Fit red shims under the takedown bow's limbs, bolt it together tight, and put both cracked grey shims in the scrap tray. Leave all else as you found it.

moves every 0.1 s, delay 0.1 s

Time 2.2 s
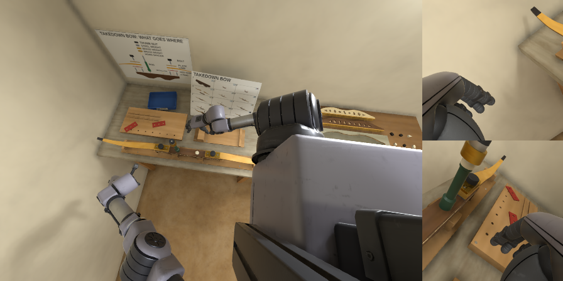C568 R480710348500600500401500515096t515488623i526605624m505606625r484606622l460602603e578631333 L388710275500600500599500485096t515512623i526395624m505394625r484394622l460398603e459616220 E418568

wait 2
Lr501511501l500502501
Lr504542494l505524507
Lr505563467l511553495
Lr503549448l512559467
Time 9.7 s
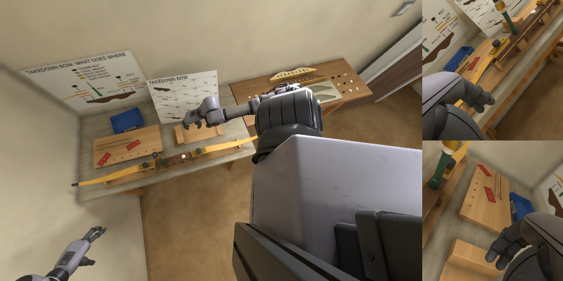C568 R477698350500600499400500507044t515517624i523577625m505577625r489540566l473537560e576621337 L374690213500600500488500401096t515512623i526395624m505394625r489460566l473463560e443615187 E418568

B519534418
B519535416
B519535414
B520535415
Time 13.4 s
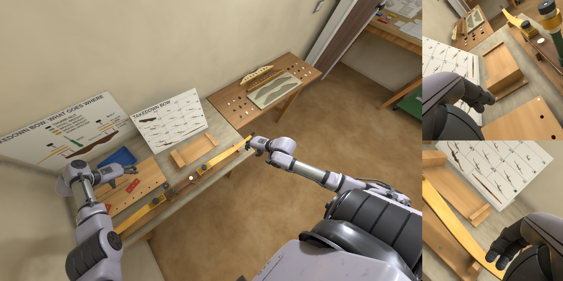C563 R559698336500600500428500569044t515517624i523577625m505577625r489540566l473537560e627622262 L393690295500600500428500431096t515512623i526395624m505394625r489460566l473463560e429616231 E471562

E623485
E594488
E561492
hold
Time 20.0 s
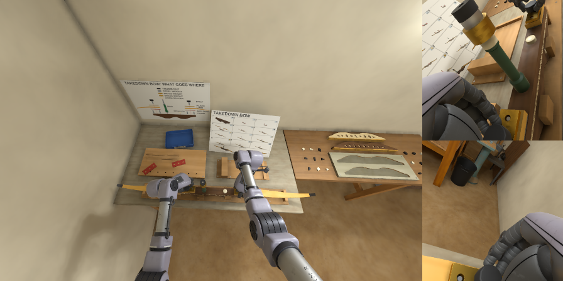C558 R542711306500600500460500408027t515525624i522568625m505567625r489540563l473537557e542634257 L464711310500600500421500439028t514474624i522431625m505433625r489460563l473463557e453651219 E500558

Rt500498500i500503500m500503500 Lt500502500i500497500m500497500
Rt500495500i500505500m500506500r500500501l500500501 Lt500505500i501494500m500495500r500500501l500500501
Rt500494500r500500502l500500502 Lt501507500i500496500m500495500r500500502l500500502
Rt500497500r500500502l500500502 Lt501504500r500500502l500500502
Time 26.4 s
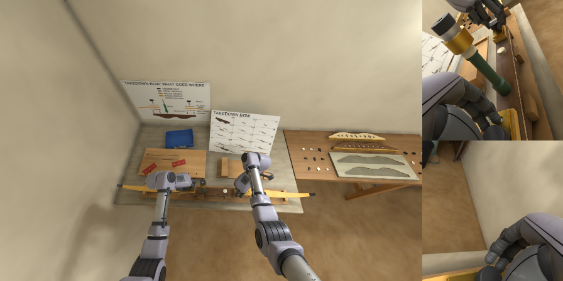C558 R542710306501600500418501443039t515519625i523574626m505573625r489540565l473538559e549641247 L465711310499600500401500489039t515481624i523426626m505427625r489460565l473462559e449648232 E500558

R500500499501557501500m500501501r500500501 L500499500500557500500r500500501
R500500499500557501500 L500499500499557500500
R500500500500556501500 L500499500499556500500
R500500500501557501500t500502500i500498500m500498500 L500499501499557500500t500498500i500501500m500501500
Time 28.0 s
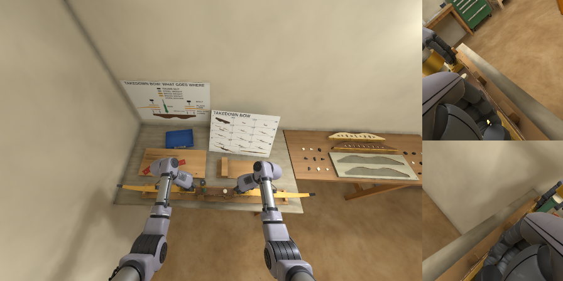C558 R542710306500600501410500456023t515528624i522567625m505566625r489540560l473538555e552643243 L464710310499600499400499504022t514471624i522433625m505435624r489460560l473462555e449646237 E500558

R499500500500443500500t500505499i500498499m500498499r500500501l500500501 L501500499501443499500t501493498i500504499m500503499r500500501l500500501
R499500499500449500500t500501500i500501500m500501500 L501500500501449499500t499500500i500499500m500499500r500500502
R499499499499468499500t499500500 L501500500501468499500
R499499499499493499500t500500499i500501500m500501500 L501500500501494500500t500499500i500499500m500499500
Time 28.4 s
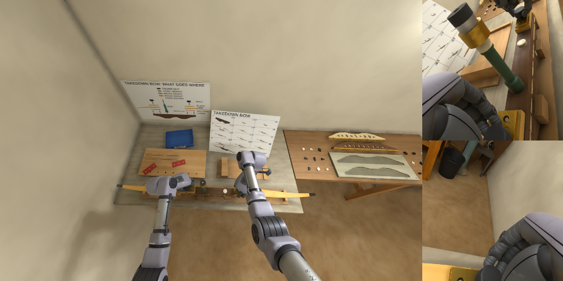C558 R542710306499600501457500410027t516525624i522568625m505567625r489540561l473538556e543635256 L464710310500600500420500440027t513474624i522431625m505433624r489460562l473462556e453651219 E500558

R499500500500523499500i500501500m500501500 L501501500500523501500t501499500i500499500m500499500
R500501500500545500500t500498500i500503500m500503500 L501501500500545500500t501501499i500496500m500497500
R501501500500555500500t500494500i501507500m500506500r500500502l500500501 L500500501500555500500t502506499i501494500m500493500r500500502l500500501
R500500499500556501500i501505500r500500503l500500502 L500499500500556500500t502507499r500500503l500500503
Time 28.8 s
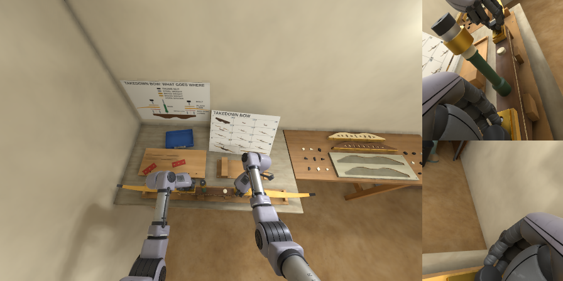C558 R542710306501600500417501444033t515523624i523571625m505571625r489540562l473538556e549641247 L465711310499600500401499489033t514476624i523428625m505429624r489460562l473462556e449648232 E500558

R500500499500556501500t500497500r500500503l500500503 L500499500500556500500t501505500i500498500m500497500r500500503
R500500499500556501500r500500502 L500499500499557500500t500501501i500501500m500500501r500500502l500500502
R500500500501556501500r500500502 L500499500499556500500
R500500500501556501500t500502500i500499500m500498500 L500499501499556500500t500498501r500500501l500500501
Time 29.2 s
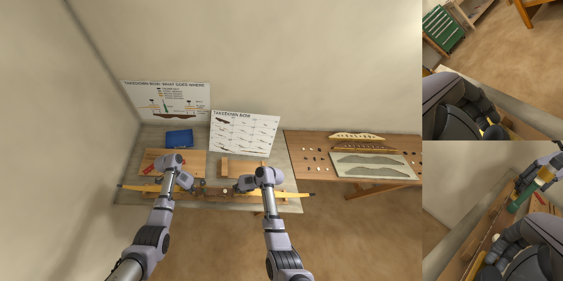C558 R542710306501600499402501522039t515519624i523574625m505574625r489540565l473538559e555650226 L465711310500600501424500565039t515481624i523426625m505426625r489460565l473462559e454637254 E500558

R500500499501557501500t500505500i500496500m500495500 L500499500499557501500t500495500i500504500m500504500
R500499500501551500500 L500498500500551501500t500495500m500505500
R500500500501532500500t500504500i500496500m500495500 L500498500500532501500t500495500i500504500m500505500
Rt500503500i500496500m500496500 L500499499499512501500t500496500i500504500m500505500
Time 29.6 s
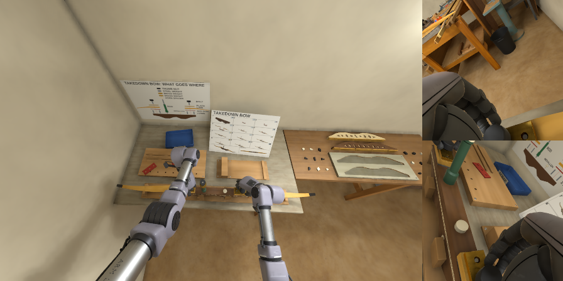C558 R542710305500600499438500578030t515524624i523570625m505569625r489540566l473538559e547652210 L464710309501600500482500598030t515476624i523430625m505431625r489460566l473462560e462626265 E500558

R500500501501502499500t500503500 Lt500501500i500504500
R500500500501495500500t500499500i500499500m500499500 L500500500500495500500t501490497i500503499m500505498l500500499
R500500499500475500500t501518495i499493498m500491496r500500498l500500499 L500501500501474500500t503473491i499511497m500512495r500500497l500500498
R500500500500455500500t503534487i499484495m500483493r500500497l500500497 L500501500500454500500t505460482i499517494m500518491l500500497
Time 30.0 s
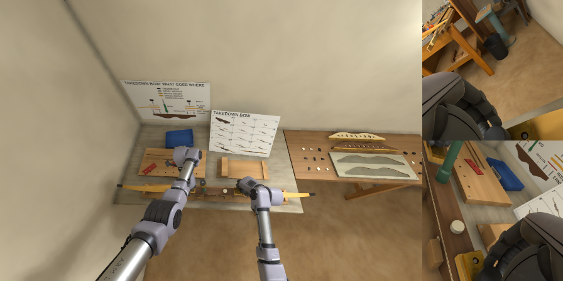C558 R542710306500600500428500570025t516526624i522567625m505566625r489540566l473538559e549652212 L465710310500600501470500595024t515473624i522433625m505434625r489460565l473462559e461627264 E500558

R500500500500445500500t504537484i499482494m500481491r500500497 L500500500500445500500t504463483i499518494m500517492r500500497
R500499500500443500500t504539482i499481494m500481491r500500497l500500498 L500500500500444500500t504464484m500518492r500500497l500500498
R500499500499444500500t504536484i499483494m500482492r500500497l500500498 L500500499500444499500t504467486m500517493l500500498
R499500500499443500500t504532486i499485495m500484493r500500497l500500498 L500500499500443499500t504471489i499514496m500514494r500500497l500500498
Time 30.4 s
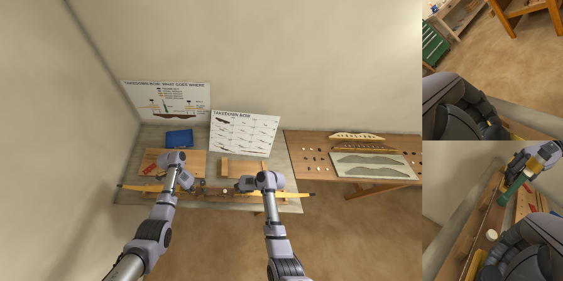C558 R542710306501600501400501496023t515528624i522566625m505566625r489540561l473538556e555648232 L464710310499600500410499544023t514472624i522433625m505435625r489460561l473462556e451641248 E500558

R499500500499443500500t503526490i499488496m500487494r500500497l500500498 L501500500500443499500t503477493i499511497m500511496r500499497l500500498
R499500500499442500500t501516495i499493498m500492497r500500499 L501501500501443499500t502486497i499507499m500507498r500500499
R499500500499443500500t500505499i500498499m500498499r500500501l500500501 L501501500501443500500t500495499i500502500m500502500r500500501l500500501
R499499499499449500500t499500500i500500501m500501500r500500502 L500500500501449500500t500499500i500499500m500499500r500501502
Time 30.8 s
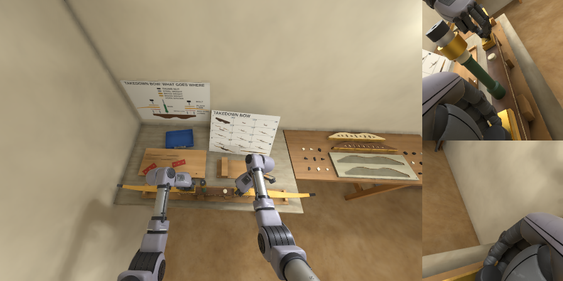C558 R542710306500600501435500424024t516527624i522567625m505566625r489540559l473538554e547638252 L465710310499600499407499463025t514473624i522433625m505434625r489460559l473462554e451650226 E500558

R499499499499468499500i500501500 L500500500501468499500t500500499
Rt499500500m500501500 Li500499499m500499499r500500501
Ri500501500m500501500 Lt501500500i500499500
R500500500500499500500t500498499i500503500m500503500 Lt501502500i500497500m500497500
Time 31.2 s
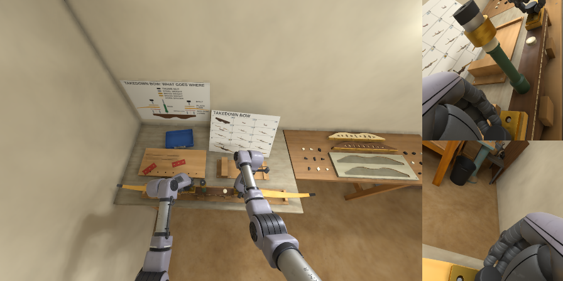C558 R542710306500600500459500409028t515525624i522568625m505568625r489540561l473538555e542635256 L465710310500600500421500439028t514475624i522431625m505433624r489460561l473462555e453651219 E500558

Rt500494499i501507500m500506500r500500502l500500501 Lt501507500i501493501m500494501r500500502l500500501
R500500500500500500500t500493500r500500503l500500503 Lt501507500r500500503l500500503
Rt500496500i500503500r500500504 Lt501504500i500497500r500500504l500500503
R500500500500511500500t500500501i500500501l500500502 L500500500500510501500t501500500i500501500
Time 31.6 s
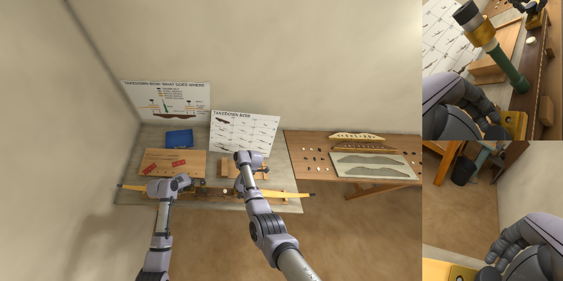C558 R542710306500600500459500409040t515519624i523575625m505573625r489540564l473538558e542634257 L465710310500600500421500439040t515481624i523425625m505427625r489460564l473462558e454651219 E500558

R500500500500532500500r500500502l500500501 L500501500500532501500t500499500m500499500l500500501
R501500500500549500500i500499500l500500501 L500500500500549500500r500500501l500500501
R501500500500556500500 L499499501500555500500
R500501499500556501500 L500500500499556500500
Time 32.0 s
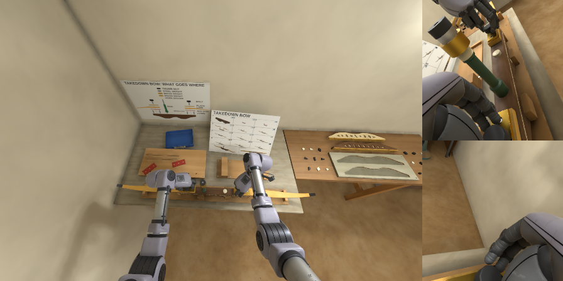C558 R542710306501600500414501449039t515520624i523574625m505573625r489540566l473538559e550642246 L465710310499600501400499495039t515481624i523426625m505426625r489460566l473462559e449647234 E500558

R500501499500556501500 L500500500499557500500
R500500500500556501500 L500499501499556500500
R500500500501556501500 L500499500499556500500
R500500499501556500500t500503500i500498500m500497500 L500499500499556500500t500498501i500503500m500503500
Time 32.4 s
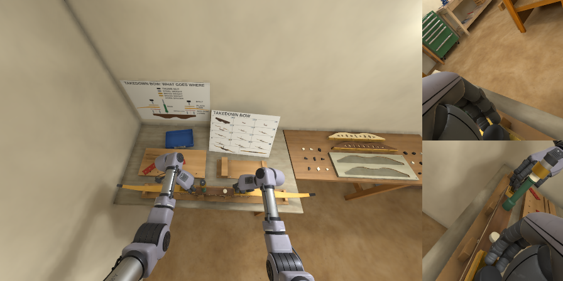C558 R542710306501600499404501528038t515520624i523574625m505573625r489540566l473538559e555650224 L464711310500600501429500570039t515481624i523426625m505426625r489460566l473462559e454636255 E500558

R499500499501557500500t500505500i500496500m500496500 L501499500499556501500t500496501i500505500m500505500
R499500500501547501500i500496500m500496500 L501498500500546501500t500495500i500505500m500505500
R500499500502526501500t500504500i500496500m500496500 L501498500500526501500t500494500i500505500m500505500
R500500500501497500500t500504500i500496500m500496500 L500500499500498501500t500496499i500502499m500502499
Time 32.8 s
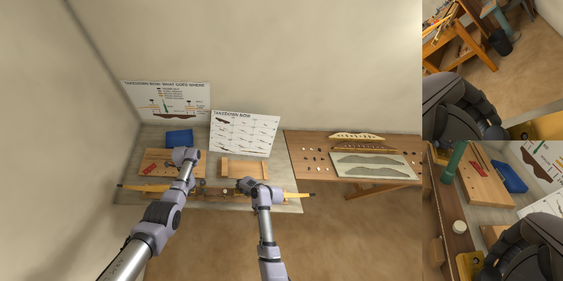C558 R542710306499600500439500579029t515524624i522569625m505569625r489540566l473538559e547652210 L465710310501600500483500599029t515476625i522432625m505432625r489460566l473462559e462626265 E500558

R500500500500469499500t500504499i500498500m500498500 L500500501500469501500t501483495i499508498m500507497r500500498l500500499
R500500500500451499500t501521494i499491498m500491497r500500498l500500499 L500500500500451500500t503471490i499514496m500512495r500500497l500500497
R500500500500445500500t503536485i499483494m500484493r500500497l500500497 L500500500500445500500t505464485i499518494m500516493r500500497
R500500500500442501500t504538483i498481493m500483492r500500497 L500500499500443499500t505466486r500500497l500500498
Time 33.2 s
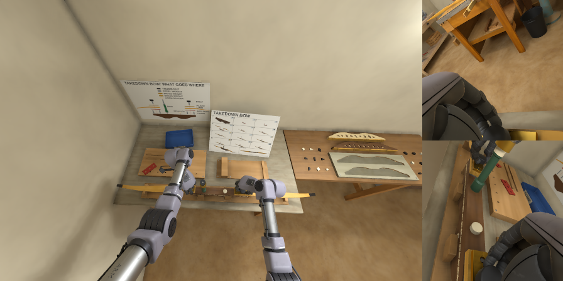C558 R542710305501600500405501531023t515528624i522567625m505566625r489540564l473538558e554650223 L465710310499600501431499572023t514472624i522434625m505435624r489460563l473462557e455635256 E500558

R500500501500443501500t504535485m500483493r500500497l500500498 L500500500500443499500i498518494m500515494r500500497l500500498
R499499501499443501500t503532487i499484495m500485494r500500497l500500498 L500500500500442499500t505470489i499516495m500513495r500500497l500500498
R499499501499443500500t503528490i499486496m500487495r500500497l500500498 L500500500500443499500t505475491i499513496m500511496r500500497l500500498
R499500500499442500500t501516495i499492498m500492497r500500499l500500499 L500500500501443499500t502486496i499507498m500506498r500500499l500500499
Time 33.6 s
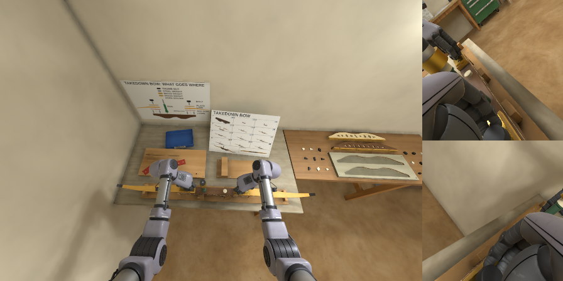C558 R542710306500600501413501450023t515528624i522567625m505566625r489540560l473538555e551643245 L464710310499600499400499497023t514472624i522434625m505435624r489460559l473462554e449647235 E500558

R499500500499443500500t500502500i500499500m500499500r500500502l500500501 L500500499501443500500t500498500i500501500m500501500r500500502l500500501
R499499499499453500500t500499500i500500499m500501500 L500500499501453499500t499500500i500499500m500499500
R499499499499476500500i500501500 L500500500501476499500t500500499
R499500500500503499500 L500500500501503500500t501500500i500499500m500500499
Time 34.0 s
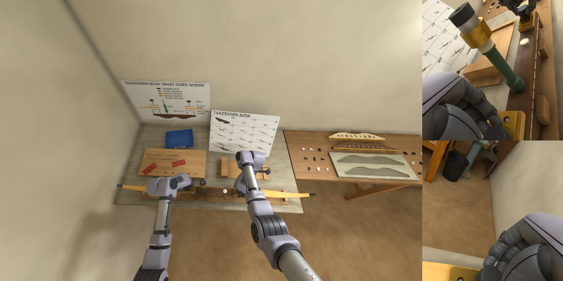C558 R542710306499600500458500409027t516525624i522568625m505568625r489540562l473538556e543635256 L464710310500600500420500440027t513474624i522432625m505433625r489460561l473462555e453651219 E500558

R499500500500531499500t499500499i500501500m500501499 L501500500500531501500m500500499
R499501499500549500500t499497500i500504500m500504500 L500500500500549500500t500503500i500496500m500496500
R501500500500555500500t500494499i501507500m500506500r500500502l500500502 L500500501500555500500t501507500i501494500m500492501r500500502l500500502
R500500499500556501500t500494500i500505500r500500503l500500503 L500500500500557500500t501507500m500493501r500500503l500500503
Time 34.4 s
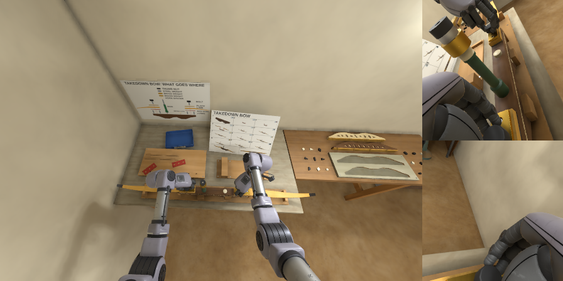C558 R542710306501600500414501448034t515522624i523572625m505571625r489540563l473538556e550642246 L465710310499600501400499495034t514478624i523428625m505429625r489460562l473462556e449647234 E500558

R500500500500557501500t500497500 L500499500499557500500t501503500i500498500m500497500r500500503l500500503
R500501499500558501500m500501501r500500502 L500499501499558500500r500500503l500500502
R500500499501556501500l500500501 L500499501499556500500t500499500m500501500
R500500499501556500500t500503500i500498500m500498500 L500499500499556500500t500496500i500503500m500502500l500500501
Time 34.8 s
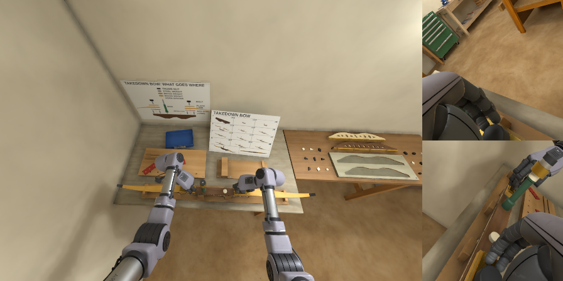C558 R542710306501600499404501528040t515519624i523574625m505574625r489540566l473538559e555650224 L464710310500600501429500570040t515481624i523426625m505426625r489460566l473462559e454636255 E500558

R500500500501557500500t500505501i499495501m500495500 L501499499500557501500t500495500i500504500m500504500
R500500500501546501500i500496501m500495500 L501498500500547501500i500504500m500504500
R500500499502525500500t500504500i500496500m500495500 L501499500499525501500t500496500i500504500m500504500
Rt500505500i500495500m500496500 Lt500497500i500504500m500504500
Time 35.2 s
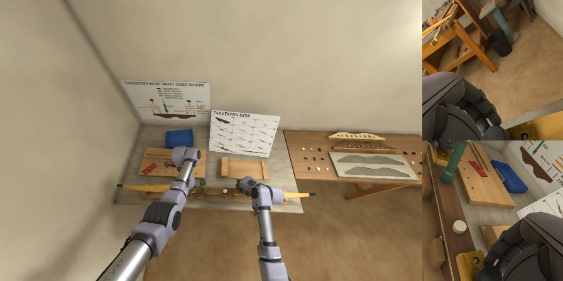C558 R542710305500600500439500579030t515524625i523570626m505569625r489540566l473538559e547652210 L465710310501600500483500599031t515476624i522431625m505430625r489460566l473462560e462625266 E500558

Rt501511497i499493498m500495498r500500499l500500499 L500499500500501501500t500496500i500504500m500504500
R500500500500489500500t502524492i499488496m500489495r500500497l500500497 L501500500500490500500t501495499m500501500
R500500500500468500500t503533486i499483494m500485493 L500501500500468500500t502477493i499511497m500509497r500500498l500500498
R500500501500451500500t503530488i499484495m500486494r500500497l500500498 L499500500500451500500t504462484i499518494m500516493r500500497
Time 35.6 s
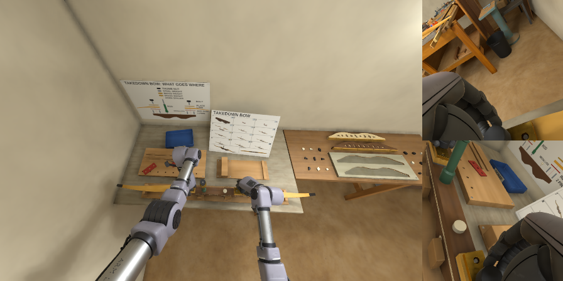C558 R542710305500600500424500565023t515528624i522567625m505566624r489540563l473538557e550652213 L465710310500600500464500593025t515473624i522433625m505434625r489460566l473462559e460628264 E500558

R500499501500445500500t503531488i499483495m500485494r500500497l500500498 L500500499500445500500t505463484i498519493m500516493r500500497l500500497
R500499501499443500500t503530488i499484495m500486494l500500498 L500500500500443500500t505465485i498520493m500516493r500500497
R500500500499443500500t503527490i499486496m500488495r500500497l500500498 L500500500501443499500t505470488i499518494m500514494r500500497l500500498
R500500500499443500500t502522493i499489497m500491497l500501498 L500500500501443499500t504475491i499514496m500511496r500500497l500500498
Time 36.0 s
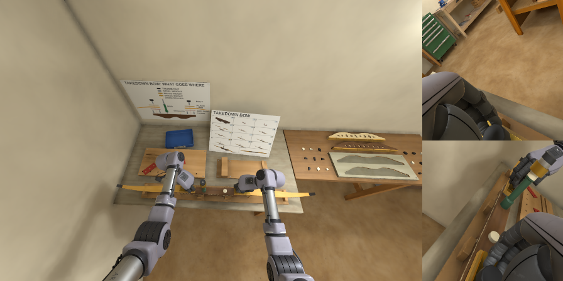C558 R542710306501600501401501490023t515528624i522566625m505566624r489540560l473538555e554647234 L464710310499600500407499538023t514472624i522433625m505435624r489460561l473462556e451642246 E500558

R499500500499443500500t501518495i499491498m500492498r500501497l500501498 L501500500500443499500t504481494i499511497m500508497r500500497l500500498
R499500500499443500500t501510498i500495499m500496499r500500499l500500499 L501500500500443499500t502489498i500506499m500504499r500500499l500500499
R499500500499443500500t500501500i500499500m500499500r500500501l500499501 L501500500501443500500t500499500i500501500m500501500r500500502l500500501
R499499499499454500500t500500499i500500499m500500499 L500500500501455500500t499499500i500499500m500499500
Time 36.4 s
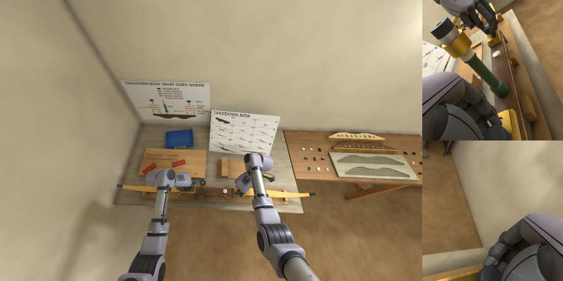C558 R542710306499600501440500420025t516526624i522567625m505566625r488541558l473538553e546637253 L465710310500600499410499457025t514474624i522433625m505434625r489460560l473462555e451650224 E500558

R499499499499475499500i500501500m500501500 L500500500501476500500t500499500
R499500500500492499500t499501500i500501500m500501500r500500501 L500500500501492500500t500499500i500499500m500499500
Rt499501500i500502500m500502500 Lt501500500i500499500m500499500
Rt499497500i500504500m500505500 Lt501503499i500496500m500496500
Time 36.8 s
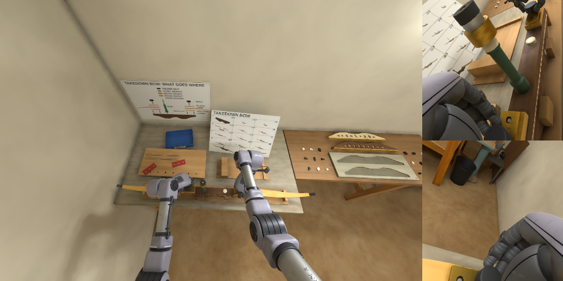C558 R542710306500600500459500409028t515525624i522568625m505568625r489541560l473538554e542635256 L465710310500600500421500439028t513475625i522431625m505433625r489460561l473462556e454651219 E500558

Rt499494500i501506500m500506500r500499503l500500503 Lt502507499i501494500m500493500r500500502l500500502
Rt500494500r500499504l500500504 Lr500500503l500500503
R500500500500505500500t500497500i500502500r500500505l500500504 L500500500500505500500t501503500i500498500m500497500r500500503
R500500500500525500500 L500501500500525500500r500500503l500500502
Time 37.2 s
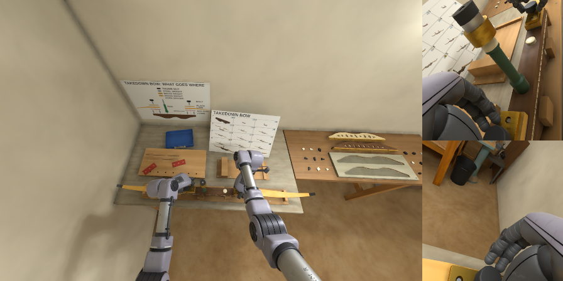C558 R542710306500600500457500410040t515519624i523574625m505574625r489540564l473538558e542635256 L465710309500600500419500441040t515481624i523426625m505426625r489460564l473462558e453650219 E500558

R501500500500545500500t500501500 L500501501500545500500t500499501
R501500500500554500500r500500501l500500501 L500499501500555500500
R501500499500557501500 L500499501500558500500
R500500499500556501500 L499499500499556500500
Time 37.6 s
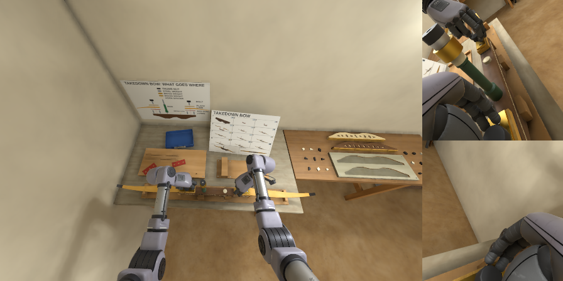C558 R542710306501600500408501461039t515520624i523574625m505574625r489540566l473538559e552644242 L465710310499600501400499510040t515481625i523426625m505426625r489460566l473462559e449646238 E500558

R500500499500557501500 L500499500499556500500
R500500500501558501500 L500499500499557500500
R500500500501556501500t500502500i500499500m500499500 L501499500499557500500t500497500i500503500m500501501
R499500500501556501500t500505500i500496500m500496500 L501499500500556500500t500494500i499505500m500504501
